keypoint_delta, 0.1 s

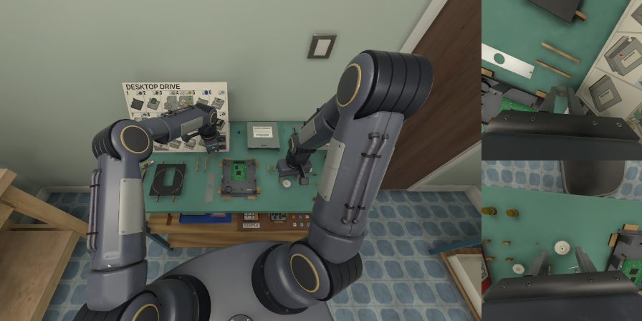R 188 677 387, 0 100 0, -98 0 -18, 54. L -125 685 524, 0 100 0, -35 0 94, 22. Base. Head -15 54. Camera 723, 0 82 58, 100 0 0

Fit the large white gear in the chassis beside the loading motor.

L505477491506501479492501520 B500500500
